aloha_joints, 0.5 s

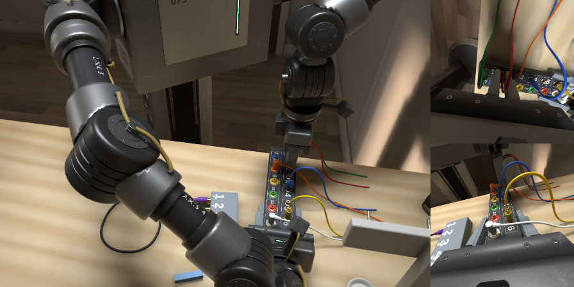R joints 86 9 -126 55 -15 90 -139, 500 -30 30, -76 58 -29, 61 79 0, 60. L joints 115 5 -116 119 -58 12 73, 409 61 56, -1 1 -100, 79 -61 -1, 11. Torso joints 600. Base. Camera 798 -320 586, -65 33 -68, 45 89 0
[2.016, 0.087, -2.032, 2.078, -1.008, 0.209, 1.282, 0.10, 1.497, 0.154, -2.205, 0.958, -0.268, 1.569, -2.427, 0.54, 0.600, 0.000, 0.000, 0.000]

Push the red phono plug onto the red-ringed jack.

[1.995, 0.094, -2.038, 2.084, -1.002, 0.179, 1.279, 0.00, 1.478, 0.145, -2.205, 0.934, -0.263, 1.584, -2.426, 0.45, 0.600, 0.000, 0.000, 0.000]
